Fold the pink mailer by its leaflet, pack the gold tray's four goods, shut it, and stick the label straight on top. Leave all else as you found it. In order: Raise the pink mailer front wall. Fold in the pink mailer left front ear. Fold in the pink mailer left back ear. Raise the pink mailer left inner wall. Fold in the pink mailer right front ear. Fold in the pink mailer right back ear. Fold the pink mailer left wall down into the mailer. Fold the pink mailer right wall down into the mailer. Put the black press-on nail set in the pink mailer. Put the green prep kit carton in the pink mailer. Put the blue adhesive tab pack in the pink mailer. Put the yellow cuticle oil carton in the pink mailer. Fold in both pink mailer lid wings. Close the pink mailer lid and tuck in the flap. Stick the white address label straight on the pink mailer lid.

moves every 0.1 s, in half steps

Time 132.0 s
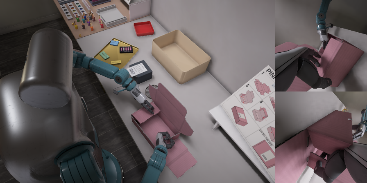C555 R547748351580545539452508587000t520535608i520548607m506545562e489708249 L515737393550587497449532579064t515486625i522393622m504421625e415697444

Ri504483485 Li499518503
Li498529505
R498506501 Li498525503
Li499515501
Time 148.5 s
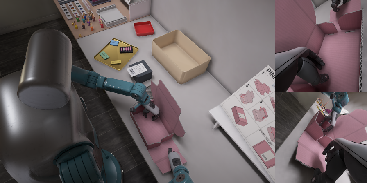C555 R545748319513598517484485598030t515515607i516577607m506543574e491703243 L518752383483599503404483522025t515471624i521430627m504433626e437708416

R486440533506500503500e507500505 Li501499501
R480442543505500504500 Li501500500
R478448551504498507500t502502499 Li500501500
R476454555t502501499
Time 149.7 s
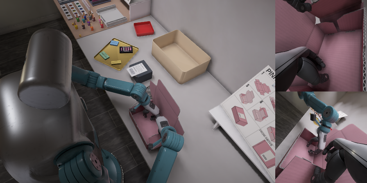C555 R528725353505599515486486598028t517517607i516577607m506543574e502707265 L518753383483598503404482522018t515471624i521439625m504437625e437709416

R476508555496500500500t499499500 Li500499501
R486506533 Li500496501
R497504511 Li500493502m500496502
Li500491502m501495502
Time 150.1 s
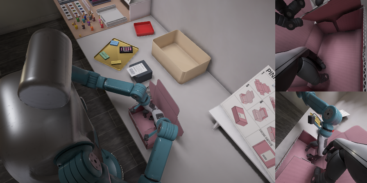C555 R525725361505599513486488598029t516516607i516577607m506543574e503709272 L517753383482598504404481522016t515471624i521443624m504438624e437709416

Li500490503m501494503
Li500489503
Li499488503m500494503
Li499486503m500493503
Li500485503m500493504
R501504502 Li500484503m500492504
Li500484503
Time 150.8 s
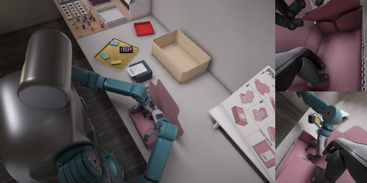C555 R525726361505599513486488598029t516516607i516577607m506543574e502709272 L517753383481598504404481522018t515471624i520440624m505437624e437709416

Li500483503m499492504
R503502501
R502492503 Li501482503m499492504
R499476507502500499500 Li501482504m499491505
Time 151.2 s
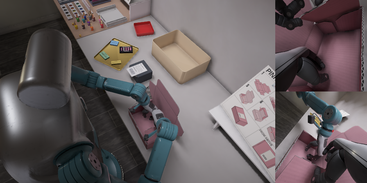C555 R525724361505599513486488598029t516516607i516577607m506543574e503709272 L517753383481598504404481522019t515471624i520439624m504437624e437709416

R499466503503502501500 Li501481504
R506466490504502503500 Li502481504
R516474468504504503500 Li502480503m499490504
R526486444504506503500
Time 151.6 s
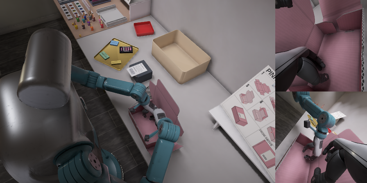C555 R525718358505599515488485598029t516516607i516577607m506543574e504707270 L517752383482598504404481522019t515471624i521437625m504436626e437708416

R531494428502508503500 Li502480502
R532498422502508503500e484488435 Lm499490503
R530500423502506503500e481488437 Li501480502
R530502423502506503500e480486440
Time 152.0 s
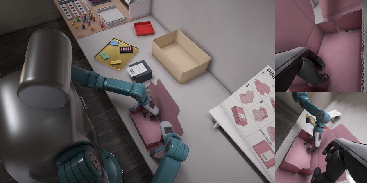C555 R531717342503598517493483598029t516516607i516577607m506543574e501705256 L517752383482598504404481522021t515471624i521435625m504436626e437709417

R531504421500508504500e477482439 Li501481503m499490503
R532510418500508509500e475480443
R532514413501508511500e472480447 Lm499490503
R532520409501510513500e471482452
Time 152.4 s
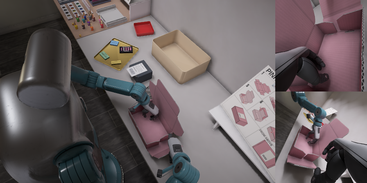C555 R538719321498598519501481598029t516516607i516577607m506543574e496701243 L517752383482598503404482522021t515471624i521435626m504435626e437708417

R532522409500510516500 Li501481502
R530524410501508513500 Lm500491502
R526522419500508512500
R521518435500506512500 Lm500492502
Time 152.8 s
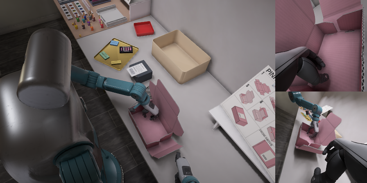C555 R543723303490597520509481598029t516516607i516577607m506543574e490697236 L517752383482598503404482522022t515471624i521435626m504434626e437708417

R516512459499504507500
R508508482
hold
Lm500494502
Li500481502
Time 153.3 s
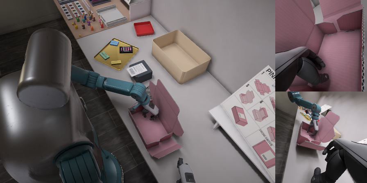C555 R544724299488597520511481598029t516516607i516577607m506543574e490696234 L517752383482598503404482522022t515471624i521435625m504434626e437708417

hold
Lm500495502
R505502502
hold
R504502503 Lm500496502
hold
Li500480502
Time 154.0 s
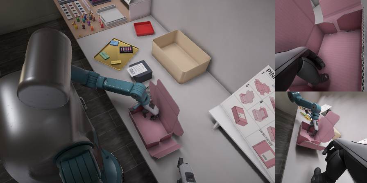C555 R545724299488597520511481598029t516516607i516577607m506543574e490696234 L517752383482598503404482522022t515471624i521436625m504434625e437708417

Lm500496502
Rt501499504i500503506m500500504
Rt504492512i500512514m499502520 Lm500497502
Rt500482516i502522516m498522541
Rt497475512i504524510m498555545
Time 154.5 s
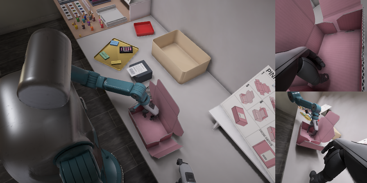C555 R545724299488597520511481598044t518509618i516590621m505546595e490696234 L517752383482598504404482522021t515471624i521436625m504434625e437708416

Rt498481505i505515503m499554530
Rt500488500m500542510 Lm501498502
Rt500495499m500520500
Rm500509500
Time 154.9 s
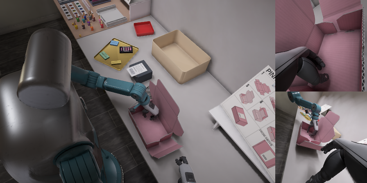C555 R545724299488597520511481598096t516488623i521602625m504604625e490696234 L517752383482598504404482522021t515471624i521436625m504435625e437708416

Rt499499500 Li500479502
hold
Lm500498502
hold
Rt500502501i500502500m500498500
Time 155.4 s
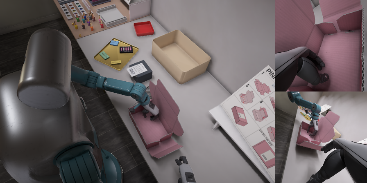C555 R545724299488597520511481598096t515488623i521602625m504606625e490696234 L517752383482598503404482522022t515471624i521434625m505435626e437708416

R499518507500502496500t500506501i500498500 Li500481502m499497501
R494538515500504488500t500501500i501500500
R490548519500504484500t500505501i500498501
R489548525500504484500i500497500m500498500
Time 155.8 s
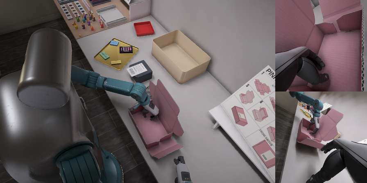C555 R543730302496598520511480597096t515491624i521602625m504605625e485700235 L517752383482598503404482522022t515471624i521434625m504435626e437708416

R486538536502502487500i500496500m500495500 Li501482502
R482524546507500492500t500504500i500498500
R480514555511500496500m500495500
R478508558512500498500t500504500i500502498m500495500
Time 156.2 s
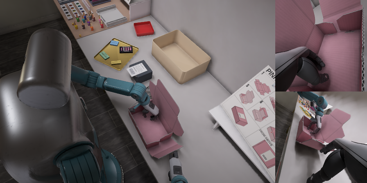C555 R540736309503597524511476596086t515496625i521595627m504600625e480705239 L517752383482598503404482522022t515471624i521434625m504435626e437708416

R477504561513500499500t500503500i500499498m500495500 Lm500498501
R478502563518500499500t500504501i500505499m500499500e480530534 Li501483503
R479502565526498497500t500518500i500496501m500494500e472532541
R481506564530494497500t501526500i500489502m500492500e472530541
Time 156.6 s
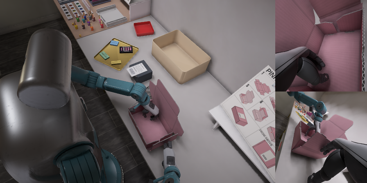C555 R534736325504592538510462592078t515503625i521598627m504595625e475711246 L517752383482598503404482522021t515471624i521435626m504435626e437708416

R485508559530486500500t501531497i500481502m500489500 Lm500498500
R492510555525478500500t502528495i500481498m500487499
R496510550521474500500t499480500i501514496m500504500 Li501483502
R500510548517472497500t499490501i501504495m500493500
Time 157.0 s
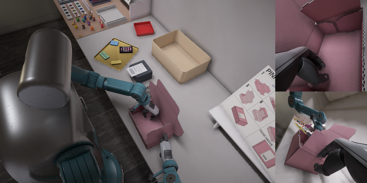C555 R531737337498583556497444583031t517531623i520573628m504583625e477715254 L517752383482598503404482522022t515471624i521435626m504434626e437708416

R500508548510472494500t498484501i502510494m500495500
R497506552507474492500i502513496m500493500
R494508547500482488500t500492500i502526499m500504500 Lm499500499
R496510534494494485500t500497500i501514500m500502500
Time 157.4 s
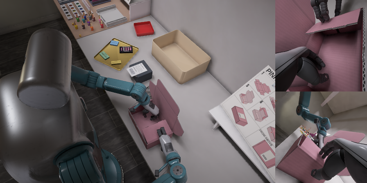C555 R531738346492580560481440577048t515516624i522579622m504578625e484716262 L517752383482598503404482522022t515471624i521435626m504434626e437708416

R496508525493500483500t500495500i499504503m500507500 Lm500501500
R497506523493502483500t500497500i499496504m500505501
R499504514496502489500 Li501483502
Rm500503501
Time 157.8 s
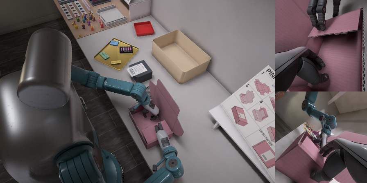C555 R530739351501582557473446580061t515510624i521587625m504585625e483716263 L517752383482598503404482522022t515471624i521435626m504435625e437708416

Ri500498500m500499500
R504504503i500497500
R504504503497500499500t500501500
R500506504490502490500t500505500i499496500 Li500483502
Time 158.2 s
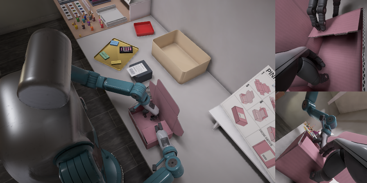C555 R530739351502583556473447580061t515509624i522585625m504585625e483716263 L517752383482598503404482522021t515471624i521435626m504435625e437708416

R498510508483504478500t500508500i499495501m500498500
R497512511479504471500
R499512510478504469500t501507500i500495500m500497500
R500512509481506470500
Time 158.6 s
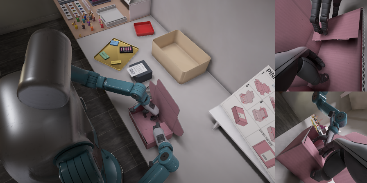C555 R530741352521588543466465587055t515512624i521582626m504583626e482716261 L517752383482598503404482522021t515471624i521435625m504435625e437708416

R499514507482508469500t500507499
R499516507484504468500t500507499i500497499m500498499
R501518506482500469500t500508500i500497500m500497500
R505520504483500470500t500508500i500496500 Li501484502
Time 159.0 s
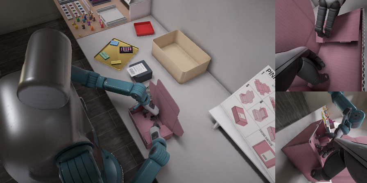C555 R530743352543585531463485592049t515515624i521579625m504581625e479717261 L517752383482598503404482522022t515471624i521435625m504435625e437708416

R505520502486500471500t500509499i500496500m500497500e479508507
R504520500490498474500t500510499i500494500m500497500
R504520500492498477500t500511498i500493499m500496499
R505520497495498480500t501511498i500493499m500496499 Lm500501500
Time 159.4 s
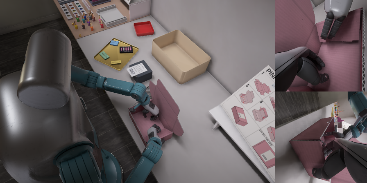C555 R531746352557578526461498592042t515520624i521576625m504578625e475718261 L517752383482598503404482522022t515471624i521435625m504435625e437709416

R505520497496496481500t501512498i500493499m500496499
R504518495498494485500t502512498i500493499m500496499
R506514494503494489500t502512498i500493499m500496499
R507510496503496494500t502512498i500493499m500496500
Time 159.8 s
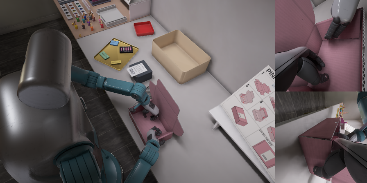C555 R532748350566570527459505591030t514526623i521570624m504573624e473717258 L517752383482598503404482522021t515471624i521435625m504436625e437709416

Rt502512498i500492499m500496500
R504504500500502500500t502512498i500492499m500496500
Rt502514497i500491499m500496500
R504504500501502502500t502515496i499490497m500496499
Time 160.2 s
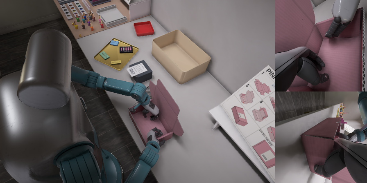C555 R533748350568568528459504591022t515530623i521567625m504567624e473717257 L517752383482598503404482522021t515471624i521435625m504436625e437709416

R504502500t502516495i499488497m500496499 Li501485503
R506502499499502503500t502517495i499487496m500496499
R506502499t502518494i500486496
R508502498500502500500t502519494i500484496m500497500
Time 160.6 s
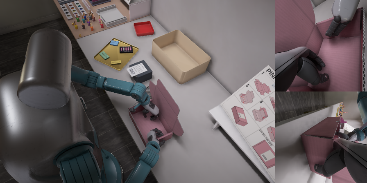C555 R533748349568569527459504591018t515532623i521566625m504564623e473717257 L517752383482598503404482522021t515471624i521435626m504436625e437709416

R508500498t503520493i499484495m500496499
R506500499500502500500t503520493i499482495 Li500485502
Rt502521492i499480493m500494498
Rt502522492
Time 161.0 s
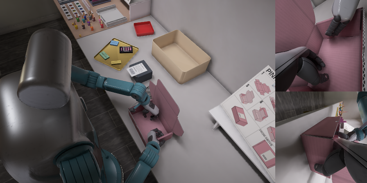C555 R533748349568568527460503592016t515533623i521566625m504563623e472717257 L517752383482598503404482522021t515471624i521435626m504436625e437709416

Rt503524491i499479493m500493498
hold
Rt503526490i498479493m500493498
R505502502t503526489m500493498
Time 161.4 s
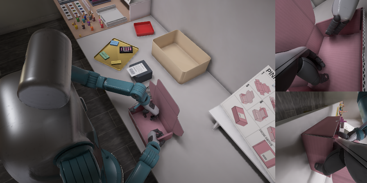C555 R534748348568568527460504592008t516536623i521559624m504559623e472717257 L517752383482598503404482522021t515471624i521436625m504436625e437709416

Rt503526488i499483493m501494498
Rt503526488i500485494m501494498
Rt503527487i500484493m501493497
R500510504t502524490i499486495m500494498 Li501484502
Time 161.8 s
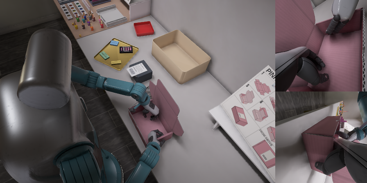C555 R534748348568568526461504592003t516538622i522556623m505557622e473717256 L517752383482598503404482522021t515471624i521435625m504436625e437709416

R500520504t501520492i499489496m500496498
R502528503t501517494i499492497m500497499
R502536503t502515494i499494497m500498499
R502538503t504514495i499495498
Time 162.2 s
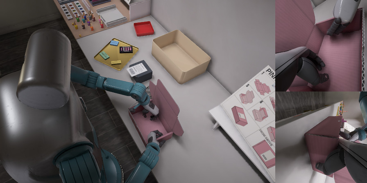C555 R534750348569567527461503592004t512537623i521556623m505557622e472717256 L517752383482598503404482522021t515471624i521435625m504436625e437708416

R502538503i499495498m499500501
R501538502t505514496m500501501 Li501486502
R503534501i500496499
R503532501t505514496
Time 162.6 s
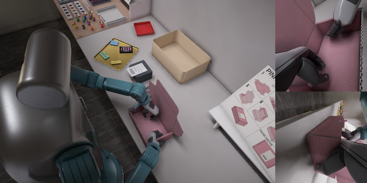C555 R534752349568569526461503592005t511536623i520555623m504557623e473717257 L517752383482598503404482522021t515471624i521434625m504436625e437708416

Ri500497499
R503528501t504511497 L494524506i500487503
R503520501t502504499i500499500 L494500506
R503510501t500499500i500501500e490502499 L494470506
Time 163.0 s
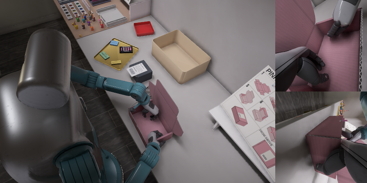C555 R534752349567570525461504592006t511535624i521555623m505558623e473717257 L516752383481598504404481522023t515471624i521431627m504436625e437709417

R503500501t500499500m500501500e492500498 L499434503i500491501
R504492500503500496500t500498500i500502500m500503500 L503404501t500502501i500504499m500497500
R502482499502500499500t500498500i500503500m500504500 L499396507t500507501i500504498m500492500e531466522
R495476498499500503500t500494500i500506501m500506501 L495404519501496502500t500513500i500498498m500487500e527456540
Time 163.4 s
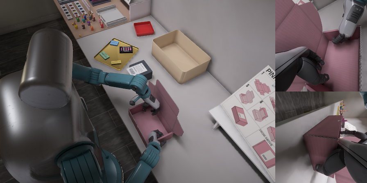C555 R534750348567570526461504592011t511533624i521558623m505560623e472717257 L516734384480598504404480522029t515473625i521426627m504433625e442704420

R491468496497500506500t502492500i500510501m500508501 L488436544502484499500t500517500i500490499m500483500e505466545
R488460495496502509500t503493500m500507501 L482472563503470498500t500518499i500485499m500484500e480488539
R487454493495502512500i500507501m500505501 L479494573503464498500t500515500i500487500m500483500
R485450494494502515500t502498501m499503501 L477500582503462496500m500490500
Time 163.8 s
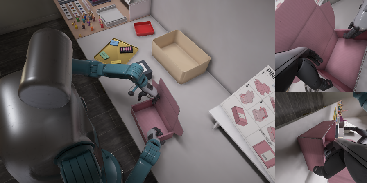C555 R532743348563574523462504592026t513525624i521567624m505567624e474717258 L513725394481598503402480506060t515491624i521415626m504416626e439700429

R487446493494502515500 L476504584503462496500
R486448492493502513500t501497500i500503500m500503500 L476504584503462498500m500499500
R495452487493498513500t501492500i500508500m500508500e530496508 L476504584503462498500
R505460481495494512500t500487500i500513500m500513500 L476504584503464498500
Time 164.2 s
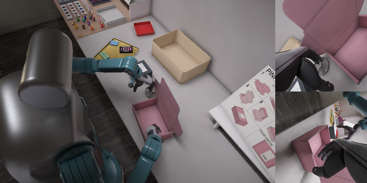C555 R529730345555581519462504592035t515522624i521572625m504572625e480716260 L508725414483599499405483475074t515498625i521409626m504408626e430701435

R516470475498488508500t500483500i500517500m500517500 L477504586505464497500
R525480470498484505500t500485500i500515500m500515500 L478504583505462497500
R530486467499482503500m500509500 L477504582503462498500
R532488466501480502500 L476502584503462496500
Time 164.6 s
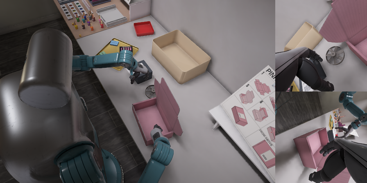C555 R533725339549584523452504587070t515504624i521590625m504590625e488712255 L503726433485599497415486449074t515498625i521409626m504408626e422700439

R534486467501480502500 L476502584504462495500
R534486467499480503500 L476504584505464497500
R534488467499480503500 L476504584505464497500
R532488466499480503500e526480493 L476504584503462498500e479488516
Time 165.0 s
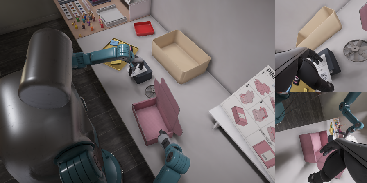C555 R539722333544585530440503580073t515503624i521591625m504590625e495706250 L498726449489599497430490429074t515498625i521409626m504408626e417699442

R533486468499482503500 L477502582503462496500
R533486468499482503500 L476500584504462495500
R534488467499480503500 L476504584505464497500
R533488465499480503500 L476504584503464498500
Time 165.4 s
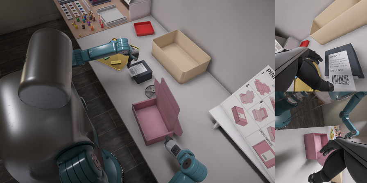C555 R547719325536586537428501569073t515503624i521591625m504590625e501701249 L492727469493600496455493411074t515498625i521409626m504408626e414697445

R533486468499482503500 L476502584503462498500
R533486468501482502500 L477502582505462497500
R533488468501480502500 L477502582505464497500
R533488468499480503500 L478502583504464495500
